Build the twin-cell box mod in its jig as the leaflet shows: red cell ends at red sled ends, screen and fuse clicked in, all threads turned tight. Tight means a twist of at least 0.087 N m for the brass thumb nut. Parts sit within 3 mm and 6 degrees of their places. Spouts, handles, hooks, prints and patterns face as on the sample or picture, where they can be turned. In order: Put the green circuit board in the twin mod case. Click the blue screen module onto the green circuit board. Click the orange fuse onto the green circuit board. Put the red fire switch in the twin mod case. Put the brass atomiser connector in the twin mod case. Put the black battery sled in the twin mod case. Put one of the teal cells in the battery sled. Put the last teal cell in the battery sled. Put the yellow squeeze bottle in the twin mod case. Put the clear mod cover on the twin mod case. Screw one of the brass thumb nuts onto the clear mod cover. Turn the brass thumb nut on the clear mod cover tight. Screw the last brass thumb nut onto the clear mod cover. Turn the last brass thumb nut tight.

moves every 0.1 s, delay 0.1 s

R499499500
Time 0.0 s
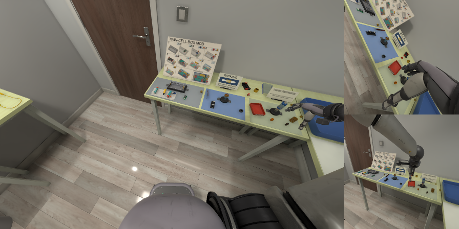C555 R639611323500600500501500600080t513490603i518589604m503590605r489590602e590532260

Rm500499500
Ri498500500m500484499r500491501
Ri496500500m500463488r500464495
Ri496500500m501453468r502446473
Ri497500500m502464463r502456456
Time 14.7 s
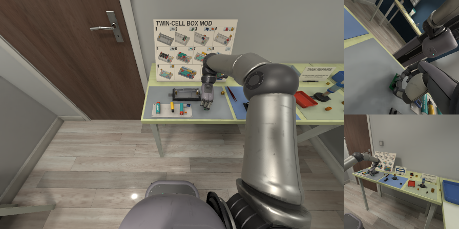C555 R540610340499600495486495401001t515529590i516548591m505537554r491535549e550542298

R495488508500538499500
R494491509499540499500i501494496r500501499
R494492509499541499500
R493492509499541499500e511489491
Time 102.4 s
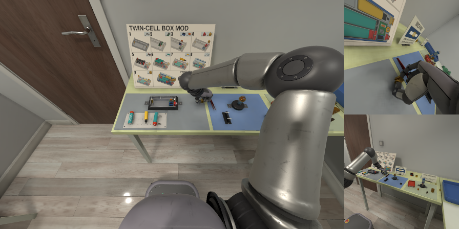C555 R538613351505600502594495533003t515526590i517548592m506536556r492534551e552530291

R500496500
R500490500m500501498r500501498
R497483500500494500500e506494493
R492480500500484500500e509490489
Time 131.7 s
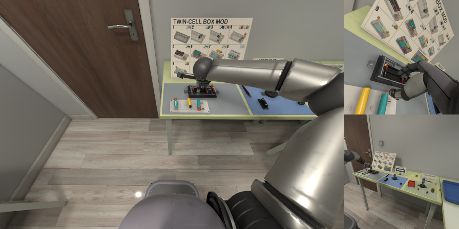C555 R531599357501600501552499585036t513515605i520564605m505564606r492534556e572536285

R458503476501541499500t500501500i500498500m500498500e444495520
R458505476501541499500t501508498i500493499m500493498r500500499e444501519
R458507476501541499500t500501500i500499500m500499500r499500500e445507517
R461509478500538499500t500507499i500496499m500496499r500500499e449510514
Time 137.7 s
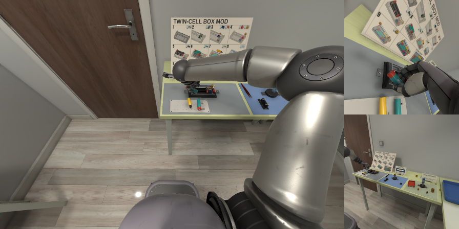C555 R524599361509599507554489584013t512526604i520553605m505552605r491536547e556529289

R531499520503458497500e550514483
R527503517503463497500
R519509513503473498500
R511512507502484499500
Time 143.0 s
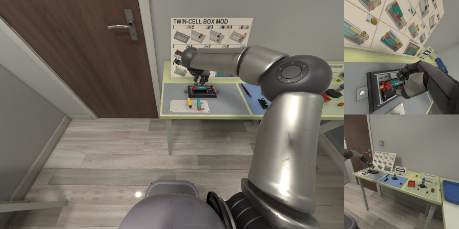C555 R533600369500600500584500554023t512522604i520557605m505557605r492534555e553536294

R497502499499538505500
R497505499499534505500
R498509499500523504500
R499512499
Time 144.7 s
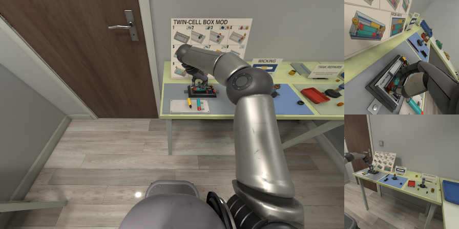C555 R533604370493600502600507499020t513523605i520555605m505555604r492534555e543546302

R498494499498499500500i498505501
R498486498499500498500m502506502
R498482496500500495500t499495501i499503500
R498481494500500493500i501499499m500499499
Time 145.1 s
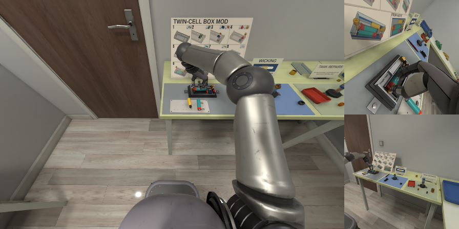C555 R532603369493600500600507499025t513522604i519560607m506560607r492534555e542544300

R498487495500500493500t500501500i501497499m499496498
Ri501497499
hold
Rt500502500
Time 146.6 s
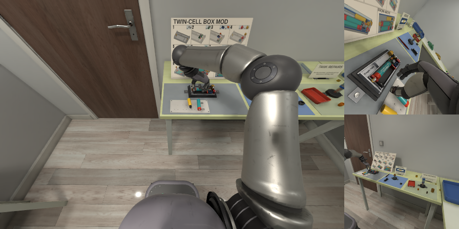C555 R532599356501600501600499497028t513519605i520559605m506560605r492534555e545536296

R500511455499502498500
R500509466
R500505481
R499503491
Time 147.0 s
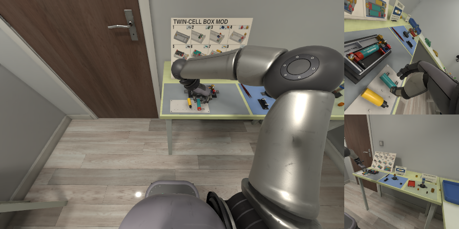C555 R532603342503600500600497495028t513519605i520559605m506560605r492534555e551530291

hold
hold
hold
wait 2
R499503504
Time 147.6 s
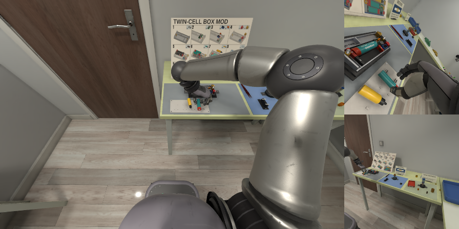C555 R532604341503600500600497495028t513519605i520559605m506560605r492534555e552530290

R499507507
R500511508
R500513507
R500512504
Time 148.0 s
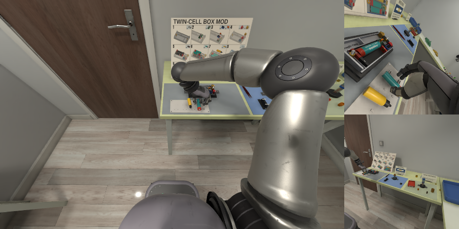C555 R532606343503600499600496495028t513519605i520559605m506560605r492534555e551531291

R499510501
R499507499
hold
hold
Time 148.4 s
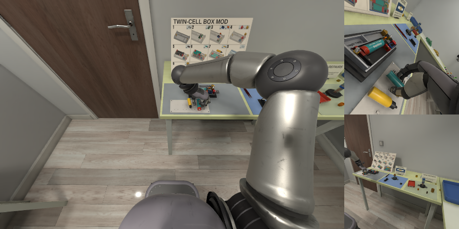C555 R532609344503600500600497495028t513519605i520559605m506560605r492534555e550533293

Rt499500500
hold
Rt499505500i500496500m500495500
Ri500495500
Rt499506500i500495500m500494500
Rt499506500i500495500m500494500
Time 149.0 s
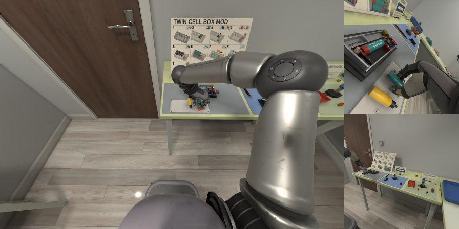C555 R532609344503600500600497495022t513521605i520556605m506556606r492534555e550533293

Rt500506500i500495500m500494500
Rt500507500i500495500m500494500
R500500500t500503499i500499500m500498499
Rt501509497i500497499m499497498r500500499
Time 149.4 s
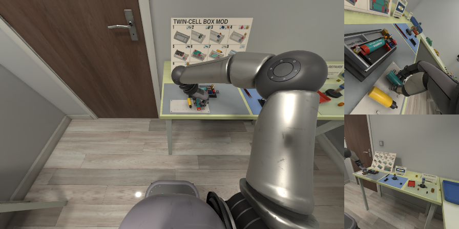C555 R532610343503600500600497495015t512524606i520551606m506551606r492534555e550533293

Rt501515495i499495498m499495497r500500497
Rt502517494i499493497m499493496
Rt501515495
Rt501515495i499492497m500492496r500500498
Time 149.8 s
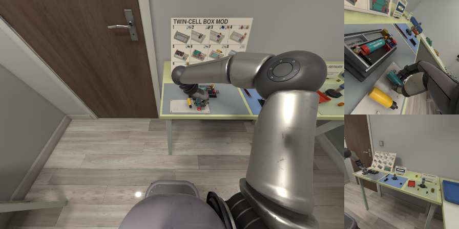C555 R532610344503600500600497495013t513526604i520552605m505551605r492534553e550533293

Rm500492497r500500498
Rr500500498
hold
Ri499493498r500501498
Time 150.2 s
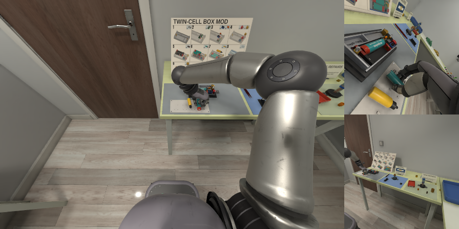C555 R532610344503600500600497495013t513526604i520551605m506551605r492534550e550533293

R499498499
R499493499
R500487500500499499500r500501498e503497497
R501482504500491498500e504494495
R502481508499481496500e505492493
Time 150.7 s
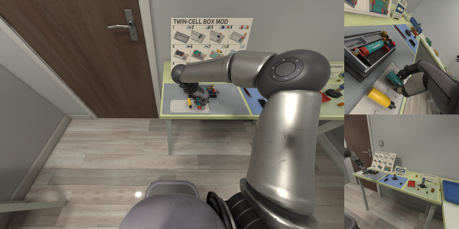C555 R532608344504600500600496496013t513526604i520551605m506551605r491535548e550532293

R503485512499471494500e505490491
R503489514500465493500e508490490
R503493514501462492500e511490489
R503493515502461492500e514491488
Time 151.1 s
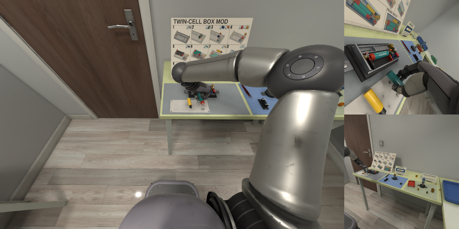C555 R534603348510599501595490529013t513526604i520551605m506551605r491536547e552530290

R503494515503461492500e518492487
R503494515504461493500
R503495514504461494500
R503495514505461494500
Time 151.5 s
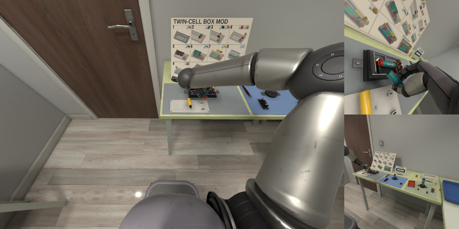C555 R535601354516598511571480568013t513526604i520551605m506551605r491536547e558527286

R503495514506461495500e531501484
R503496514507461495500e535505484
R503498514507461496500e538511484
R504500514507463497500
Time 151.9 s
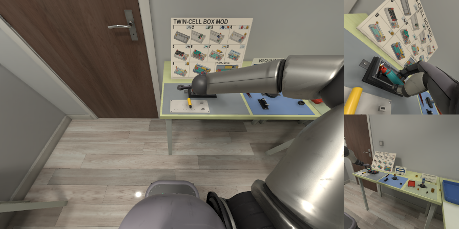C555 R536600359514596525531472591013t513526604i520551605m506551605r491536547e567526280

R503505511506470498500
R502510508504479499500
R500510504502489499500
hold
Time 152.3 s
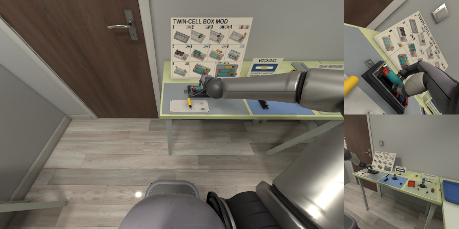C555 R537602363506594535499465594013t513526604i520551605m506551605r491536547e578531277

R499501500501499500500
hold
hold
hold
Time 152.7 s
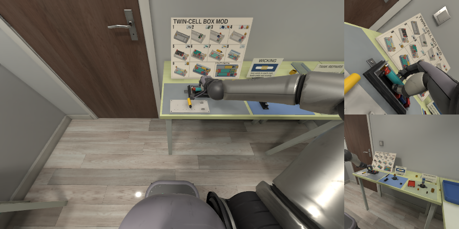C555 R537603364506593536497465593013t513526604i520551605m506551605r491536547e579533277

hold
R499501499500499501500
R499503499500498503500
R499504499
R498504500500498502500t502515495i498492497
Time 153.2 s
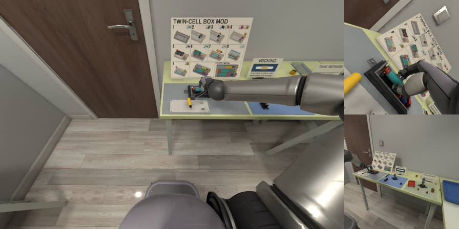C555 R537603364503593536496465593013t513526604i520551605m506551605r491536547e580534277

R497503500500499500500
R496502500
R497501499500500501500
R498502499500500503500
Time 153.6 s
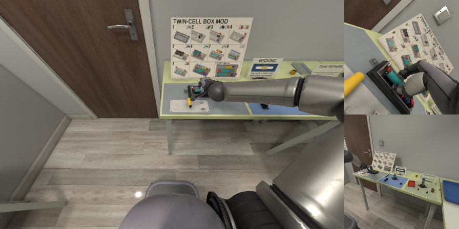C555 R536605364502593536495465593013t513525604i519551605m506551605r491536547e581535277

R499502499500500505500
R500503499500500505500
hold
hold
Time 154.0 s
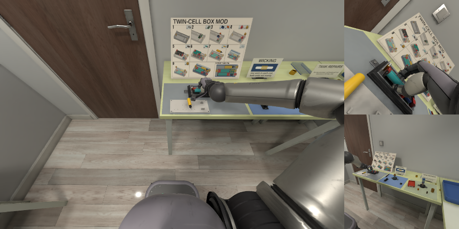C555 R536605364497593536497464593013t512526604i519551605m506551605r491536547e582536277

hold
R498502500500500499500
R497501500500500498500
hold
R497500500
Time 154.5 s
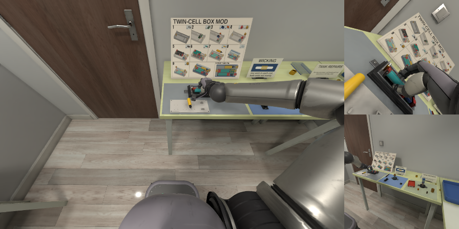C555 R536605364497593536497464593013t512526604i519551605m506551605r491536547e583537277

R498501500500500500500
R499502500500500502500
hold
hold
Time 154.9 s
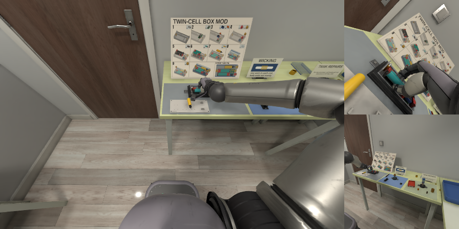C555 R536605364498593536497464593013t512526604i519551605m506551605r491536547e582537277

hold
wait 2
R498503500t502507498i500496499m500496498
Rt499500500i500499500m500499500
Rt500498500i500502500m500501500
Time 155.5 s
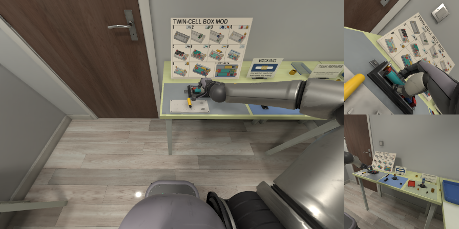C555 R536605364496593536498464593013t512526604i519551605m506551605r491536547e583537277

Rt500497500i500503500m500502500
Rt500496500i500503499m500503499
Ri500502500
R499502500t501495501m500502500
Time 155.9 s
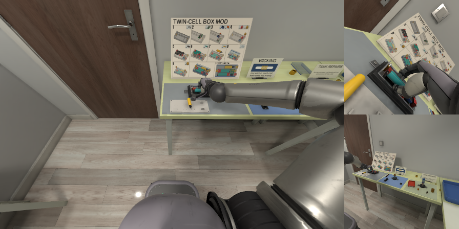C555 R536605364496593536498464593016t511526603i519555605m506554605r491536547e583537277

Rt501494501
R499498500t502493502
R499490500t502492502
R498484500498506500500t501496501
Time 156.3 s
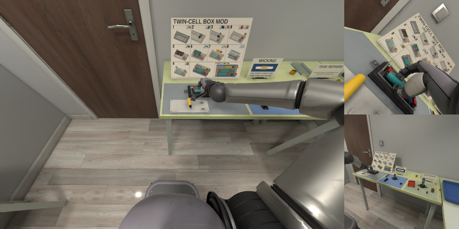C555 R536605364496593536498464593020t511523604i519556605m506556605r491536547e583537277

R497482500495518500500t500501500m500502500r500499503
R496486501492529500500i500501500r500499504
R495492502490536501500t500502500r500499505
R495496502489539502500r500499505
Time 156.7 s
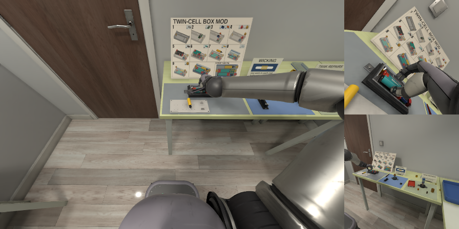C555 R536600364501595531513469594024t512520605i519556605m506557605r492535549e576531278

R495498501489540504500t500501500m499500500r500499504
R495498501490540505500
R495499500491540506500
R496499500491540507500r500500501
